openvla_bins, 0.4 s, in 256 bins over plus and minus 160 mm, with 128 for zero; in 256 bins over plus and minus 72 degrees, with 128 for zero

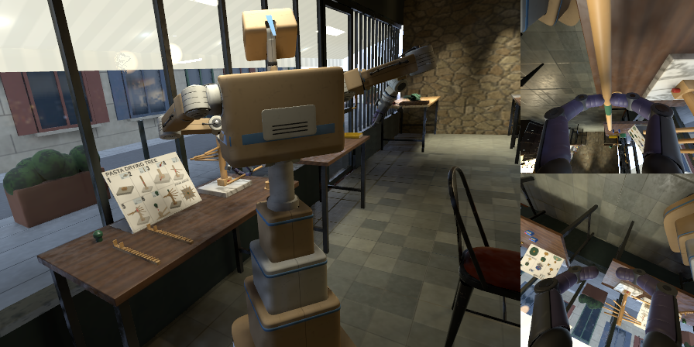R 560 -242 1550, -23 70 68, -33 60 -73, 23, tips 0 -20 130, 0 19 130. L -70 10 1516, 34 70 63, -84 -8 54, 6, tips 0 11 129, 0 -11 129. Base. Camera 582, -8 -96 -28

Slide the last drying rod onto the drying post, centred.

128 128 128 128 128 128 46 128 128 128 128 128 128 123 75 138 120 98 111 0 128 127 128 128 128 128 128 128 128
